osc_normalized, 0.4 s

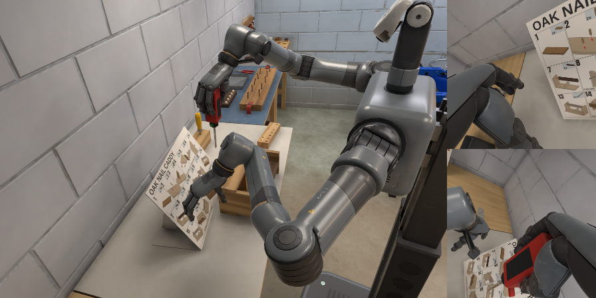R 513 154 479, 7 10 -99, 34 93 11, 31, tips -4 20 120, 25 63 123, 6 73 125, -15 69 121. L 476 318 234, 0 0 -100, -65 -76 -1, 96, tips 16 10 123, 29 -102 125, 6 -104 124, -18 -104 121. Base. Camera 54 837 892, 45 -69 -57, -87 -49 -8

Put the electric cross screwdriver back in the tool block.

[0.039, 0.020, -0.018, 0.002, 0.009, 0.001, 0.66, 0.000, 0.000, 0.000, 0.000, 0.000, 0.000, 0.000, 0.000, 0.000, 0.000, 0.000, 0.000, 0.027, 0.010, -0.015, -0.001, 0.008, 0.000, -1.00, 0.000, 0.000, 0.000, 0.000, 0.000, 0.000, 0.000, 0.000, 0.000, 0.000, 0.000, 0.000, 0.556, 0.045, 0.269]
